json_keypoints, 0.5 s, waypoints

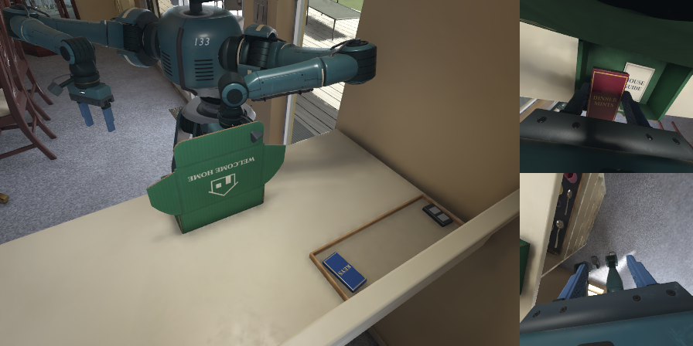R 355 -174 142, 9 2 -100, -3 -100 -3, 70. L 356 247 123, 3 -3 -100, 74 -67 4, 58. Base. Camera 930 511 646, -71 -23 -66, -33 94 3
{"right": {"points": [344.1, -177.0, 261.8, 356.4, -129.3, 143.5, 353.6, -219.2, 141.2]}, "left": {"points": [352.2, 251.0, 242.8, 384.9, 221.4, 124.6, 327.4, 273.4, 121.2]}, "base": [0.0, 0.0, 0.000]}

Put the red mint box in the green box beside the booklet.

{"right": {"points": [344.0, -177.0, 262.0, 356.3, -129.3, 143.7, 353.5, -219.2, 141.4]}, "left": {"points": [357.8, 256.2, 205.5, 390.4, 226.0, 88.2, 336.2, 274.9, 83.4]}, "base": [-0.1, 0.1, 0.000]}
